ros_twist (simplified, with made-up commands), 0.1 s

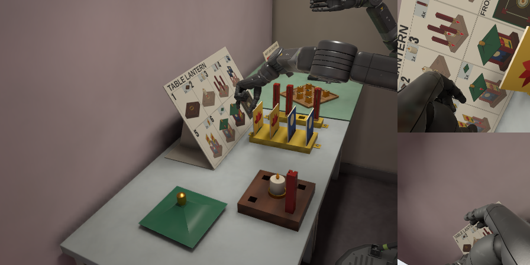R 443 -252 492, 16 99 3, 99 -17 3, 96, tips 15 -12 123, 21 106 124, 4 106 125, -13 107 122, -28 104 102. L 642 120 176, 16 43 -89, -94 33 -1, 23, tips 15 -20 124, 15 -74 125, 6 -43 74, -10 -40 66, -21 -38 59. Base. Camera 199 1169 725, 46 -74 -49, -87 -48 -9

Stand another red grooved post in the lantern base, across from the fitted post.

right_twist: {linear: {x: 0.000, y: 0.000, z: 0.000}, angular: {x: 0.00, y: 0.00, z: 0.00}}
right_gripper: {position: 0.096}
right_thumb: {thumb_x: 0.000, thumb_y: 0.000, thumb_z: 0.000}
right_index: {index_x: 0.000, index_y: 0.000, index_z: 0.000}
right_middle: {middle_x: 0.000, middle_y: 0.000, middle_z: 0.000}
right_ring: {ring_x: 0.000, ring_y: 0.000, ring_z: 0.000}
right_little: {little_x: 0.000, little_y: 0.000, little_z: 0.000}
left_twist: {linear: {x: -0.039, y: -0.195, z: 0.051}, angular: {x: 0.07, y: -0.05, z: -0.65}}
left_gripper: {position: 0.024}
left_thumb: {thumb_x: 0.000, thumb_y: 0.000, thumb_z: 0.000}
left_index: {index_x: 0.000, index_y: 0.000, index_z: 0.000}
left_middle: {middle_x: 0.000, middle_y: 0.000, middle_z: 0.000}
left_ring: {ring_x: 0.000, ring_y: 0.000, ring_z: 0.000}
left_little: {little_x: 0.000, little_y: 0.000, little_z: 0.000}
cmd_vel: {linear: {x: 0.000, y: 0.000}, angular: {z: 0.00}}
